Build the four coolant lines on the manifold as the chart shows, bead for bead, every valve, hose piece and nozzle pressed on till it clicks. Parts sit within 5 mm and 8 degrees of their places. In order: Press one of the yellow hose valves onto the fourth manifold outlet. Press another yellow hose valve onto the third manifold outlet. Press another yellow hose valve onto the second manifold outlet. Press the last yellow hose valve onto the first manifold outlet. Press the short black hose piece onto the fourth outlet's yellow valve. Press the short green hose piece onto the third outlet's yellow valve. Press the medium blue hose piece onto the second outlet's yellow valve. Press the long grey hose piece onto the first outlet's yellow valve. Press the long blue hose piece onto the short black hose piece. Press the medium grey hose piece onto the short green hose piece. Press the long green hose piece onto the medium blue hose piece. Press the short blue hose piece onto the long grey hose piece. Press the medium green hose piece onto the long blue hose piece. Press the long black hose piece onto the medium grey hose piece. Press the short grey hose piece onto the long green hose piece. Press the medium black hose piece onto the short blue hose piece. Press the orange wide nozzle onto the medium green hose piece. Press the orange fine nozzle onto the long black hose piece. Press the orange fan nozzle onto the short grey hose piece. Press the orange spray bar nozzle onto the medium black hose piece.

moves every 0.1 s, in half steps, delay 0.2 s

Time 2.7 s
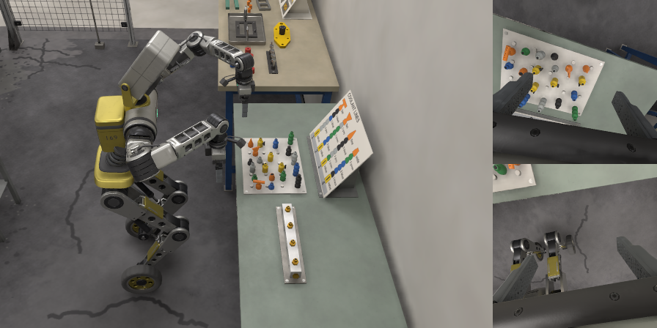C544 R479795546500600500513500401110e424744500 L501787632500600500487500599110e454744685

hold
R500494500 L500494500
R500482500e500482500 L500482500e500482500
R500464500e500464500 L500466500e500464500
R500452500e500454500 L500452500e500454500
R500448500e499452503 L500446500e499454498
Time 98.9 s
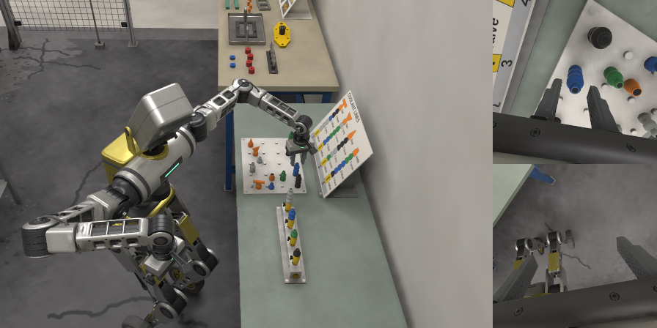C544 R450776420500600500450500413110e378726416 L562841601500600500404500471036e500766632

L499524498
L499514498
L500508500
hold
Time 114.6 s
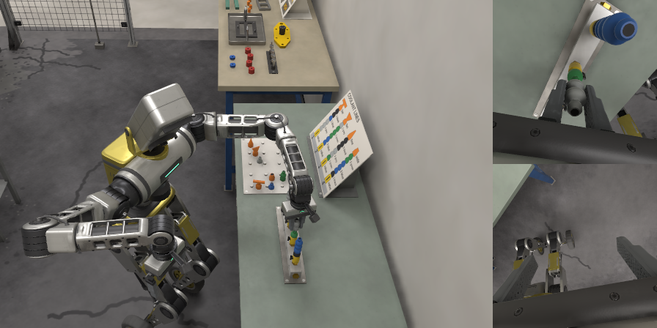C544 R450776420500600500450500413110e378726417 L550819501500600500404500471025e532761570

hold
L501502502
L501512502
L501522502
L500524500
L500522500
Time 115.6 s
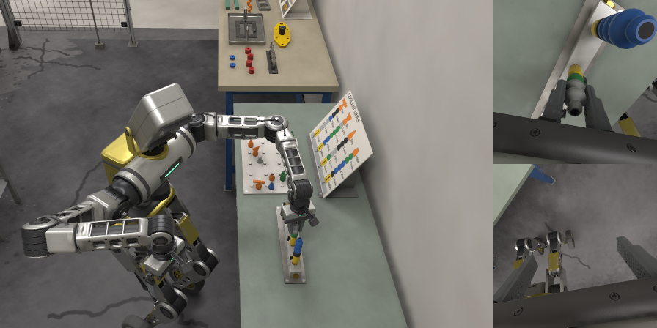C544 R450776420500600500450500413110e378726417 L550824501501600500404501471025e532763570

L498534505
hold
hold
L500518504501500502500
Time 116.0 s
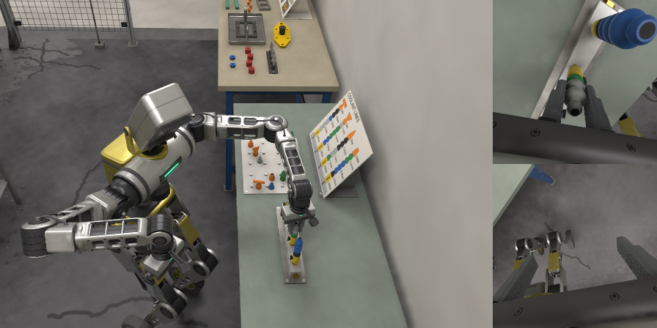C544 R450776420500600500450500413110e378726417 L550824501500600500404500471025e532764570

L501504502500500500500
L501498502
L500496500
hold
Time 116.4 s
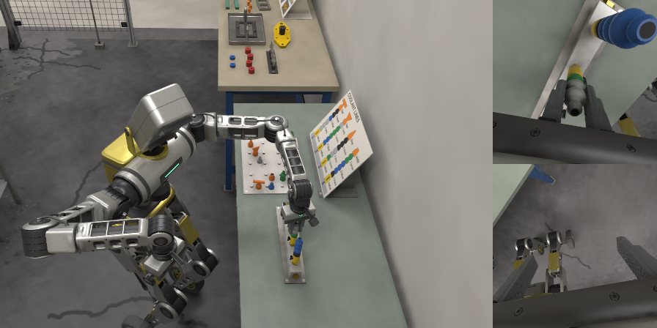C544 R450776420500600500450500413110e378726417 L550824501500600500404500471025e532763570

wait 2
L501498502500500500511
hold
L500500500
hold
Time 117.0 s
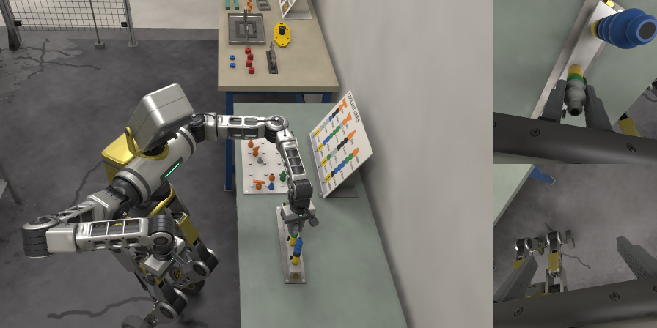C544 R450776420500600500450500413110e378726417 L550824501500600500404500471036e532763570

hold
hold
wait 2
L500486500
L500466500e499480503
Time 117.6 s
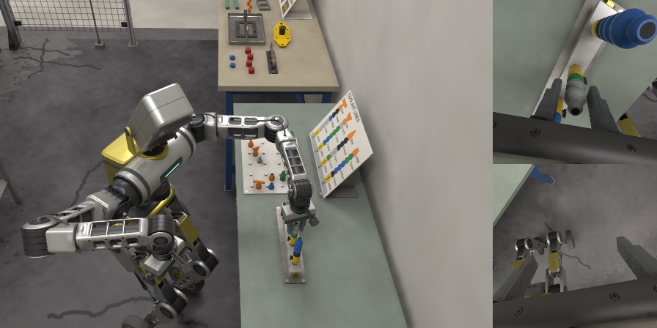C544 R450776420500600500450500413110e378726417 L550824501500600500404500471036e532763570

L501438502e498464501
L502418508
L502418528500498500500
L503434552500496500500
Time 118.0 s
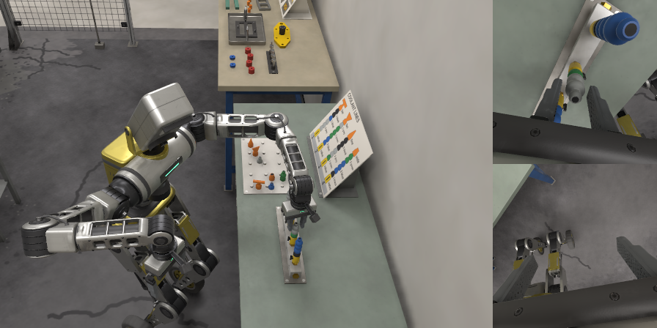C544 R450776420500600500450500414110e378726417 L550815501500600500404500471036e531757571

L503462581500496500500
L505482599500496500500
L506502610501496502500
L506512610503496501500
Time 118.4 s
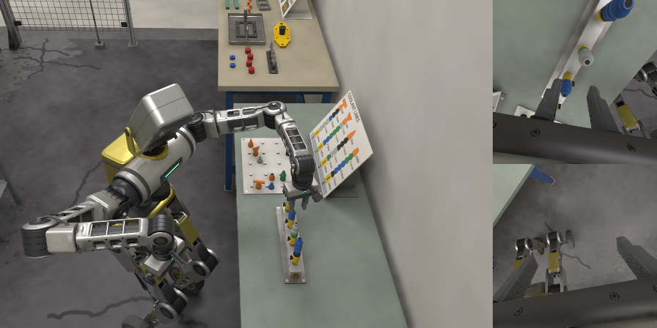C544 R450776420500600500450500413110e378726417 L551803514501600499405500468036e529754586

L506520610502496499500
L506522610500496500500
L506522610501496502500
L505520608501496502500
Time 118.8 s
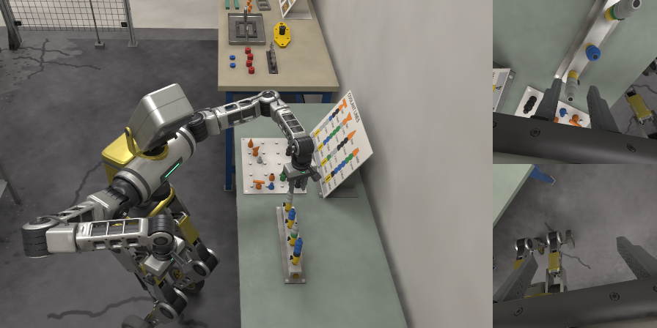C544 R450776420500600500450500413110e378726417 L552806538501600500406501466036e523758607

L505520608500496500500
L506520610502496499500
L506522610503496501500
L505522608501496502500
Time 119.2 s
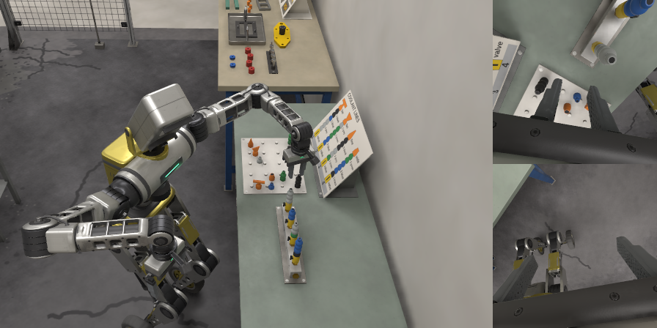C544 R450776420500600500450500413110e378726417 L554810562501600499407500463036e511762623

L508522609500496500500
L508520609500496500500
L506520610502496499500
L506520610502494499500
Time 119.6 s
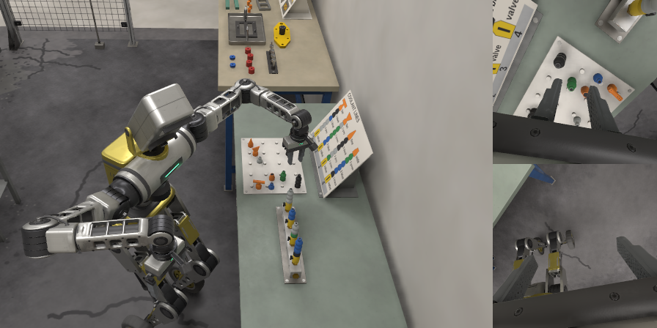C544 R450776420500600500450500413110e378726417 L556815585500600499408500460036e499765633

L505520608
L505520608500496500500
Re499500498 L506522610500496500500e471510514
L506522610500496500500
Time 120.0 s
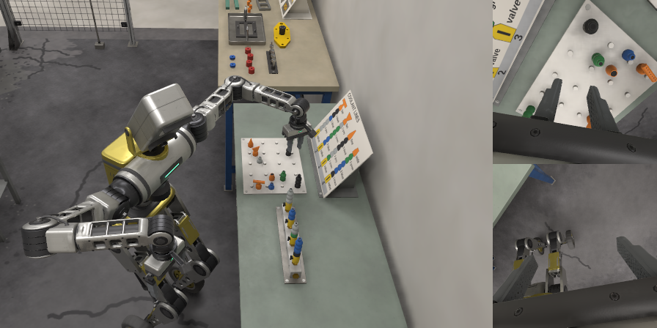C544 R450776420500600500450500413110e378726417 L557819609500600500410500457036e490766639

L507522607502496499500
L505524608503496501500
L506524601500496500500
L505526590500496500500
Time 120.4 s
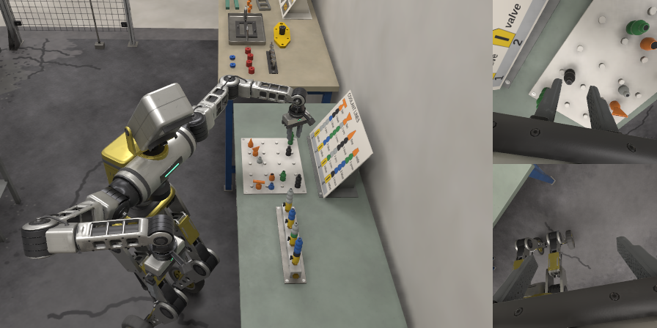C544 R450776420500600500450500413110e378726416 L559824633500600500411500454036e487767640

L505528571502496499500
L503526552
L501522530
L501516515
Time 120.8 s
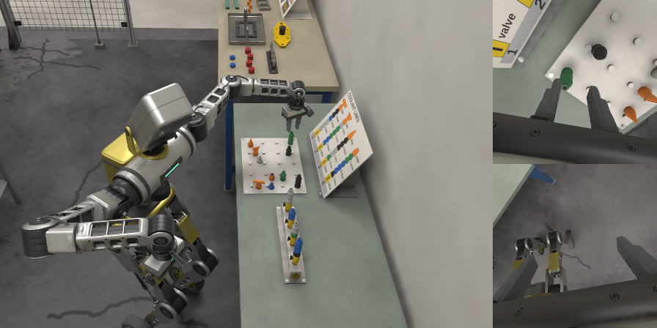C544 R450776420500600500450500413110e378726416 L560829649500600499412500452036e489767639

L501510506
hold
hold
hold
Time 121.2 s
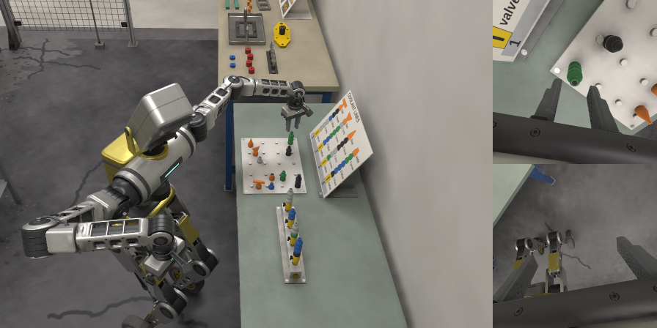C544 R450776420500600500450500413110e378726416 L560833654500600500412500452036e490766639

L502516499
L502534499
L502548499
L500554500
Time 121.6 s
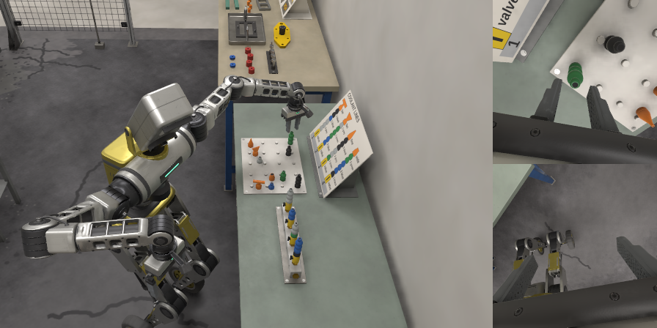C544 R450776420500600500450500413110e378726416 L560835654500600500412500452036e490766638

L500548500
L500538500
L500526500
L500516500
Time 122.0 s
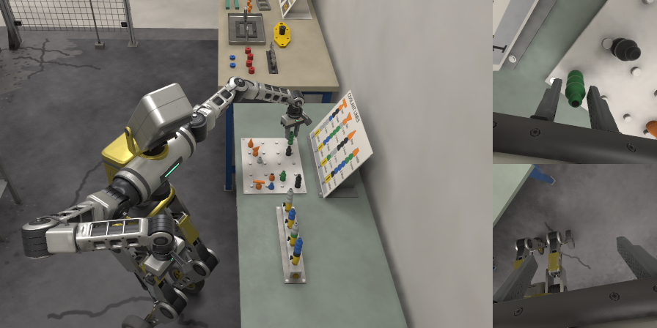C544 R450776420500600500450500413110e378726416 L560846654500600500412500452036e494767636

hold
hold
hold
L500500500500500500464
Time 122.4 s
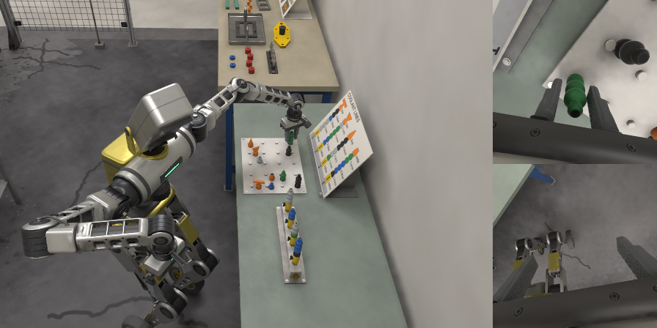C544 R450776420500600500450500413110e378726416 L560848654500600500412500452036e495767636

hold
hold
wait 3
L500484500
L500466496
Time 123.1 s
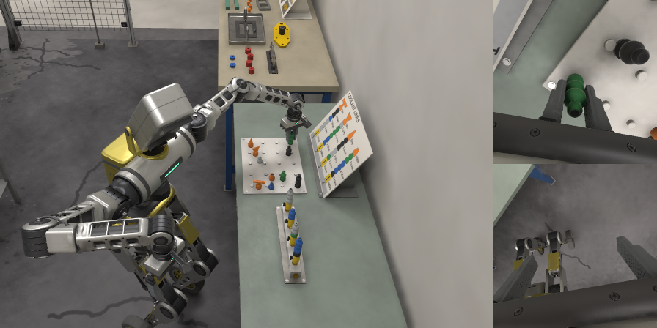C544 R450776420500600500450500413110e378726416 L560848654500600500412500452024e495767636

L498440481500498500500
L498422463e467504514
L497422442500496500500
L494434418
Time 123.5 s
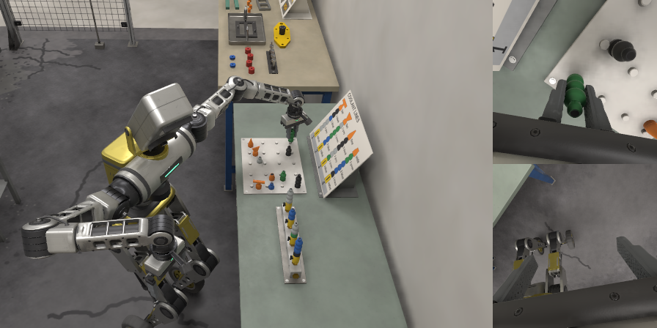C544 R450776420500600500450500413110e378726416 L560841652500600500413500451024e492766638

L492448404
L492458395498496501500
L493466393
L492470391498496501500
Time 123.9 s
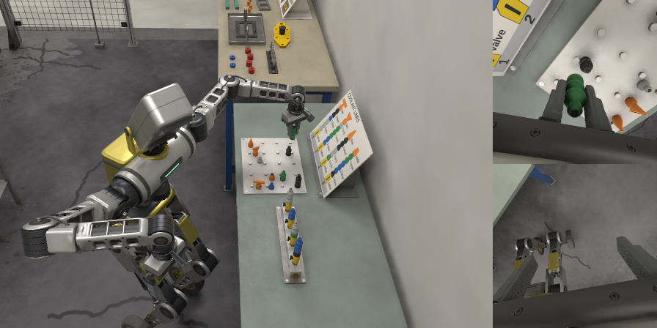C544 R450776420500600500450500413110e378726416 L559827636501600501413501450024e486767640

L491472389
L492474391498498501500
L492472391498498501500
L492472391500496500500
